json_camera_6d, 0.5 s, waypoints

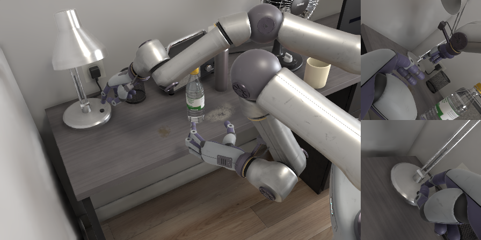R -186 -42 1105, -1 76 65, -84 -37 40, 0, tips 36 86 104, 29 124 133, 6 28 84, -11 24 77. L 84 20 967, -10 -58 81, 99 -12 4, 80, tips 17 -3 137, 27 -100 138, 5 -99 138, -16 -100 134. Camera 745, -7 -76 -64
{"right": {"position": [-0.186, -0.042, 1.105], "rotation": [-0.544, 0.543, -0.639, -0.839, -0.366, 0.403], "gripper": 0.000, "thumb": [0.036, 0.086, 0.104], "index": [0.029, 0.124, 0.133], "middle": [0.006, 0.028, 0.084], "ring": [-0.011, 0.024, 0.077]}, "left": {"position": [0.084, 0.020, 0.967], "rotation": [-0.073, -0.806, -0.587, 0.993, -0.116, 0.037], "gripper": 0.080, "thumb": [0.017, -0.003, 0.137], "index": [0.027, -0.100, 0.138], "middle": [0.005, -0.099, 0.138], "ring": [-0.016, -0.100, 0.134]}}

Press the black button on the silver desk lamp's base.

{"right": {"position": [-0.208, -0.030, 1.159], "rotation": [-0.545, 0.543, -0.639, -0.838, -0.369, 0.402], "gripper": 0.000, "thumb": [0.036, 0.086, 0.103], "index": [0.029, 0.124, 0.132], "middle": [0.005, 0.028, 0.084], "ring": [-0.011, 0.025, 0.077]}, "left": {"position": [0.084, 0.020, 0.967], "rotation": [-0.073, -0.806, -0.587, 0.993, -0.116, 0.037], "gripper": 0.080, "thumb": [0.017, -0.002, 0.137], "index": [0.027, -0.100, 0.138], "middle": [0.005, -0.100, 0.138], "ring": [-0.016, -0.100, 0.134]}}
